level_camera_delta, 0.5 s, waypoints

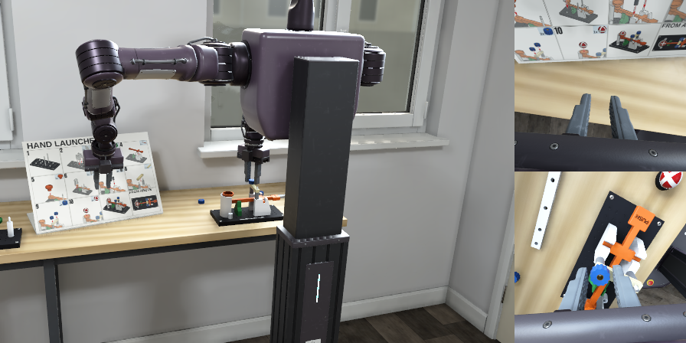R 11 578 1751, 1 100 0, 78 -1 -62, 30. L -450 538 1512, -15 93 34, 91 0 41, 23. Base. Camera 709, 1 30 95, 100 -5 0

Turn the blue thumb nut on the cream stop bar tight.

R500500500499372501499 L500500500501500500500 B500500500
